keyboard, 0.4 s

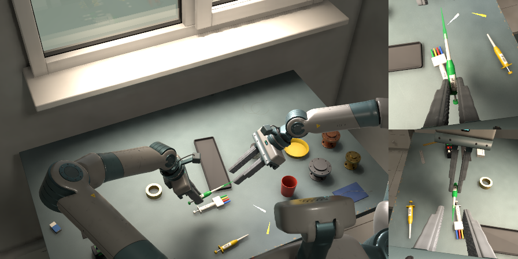R 135 1296 1055, -68 71 -18, -26 1 97, 36. L 16 1374 1025, 41 90 11, 25 0 -97, 13. Camera 2231, 0 72 70, 100 0 0

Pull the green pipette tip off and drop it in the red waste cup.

R> a29 f28 s6 L> x13
